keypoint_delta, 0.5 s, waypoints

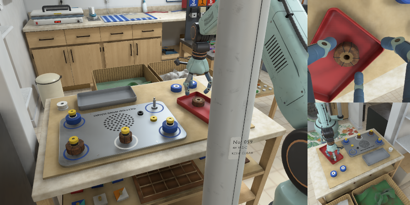R 182 449 889, -1 100 5, 75 -2 66, 79, tips 0 -48 147, 41 24 147, -41 24 147. Base. Camera 524, 0 50 86, 100 0 0

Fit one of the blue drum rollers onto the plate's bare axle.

R440498596495503539482487539t500500500i501500500m500500500 B500500500
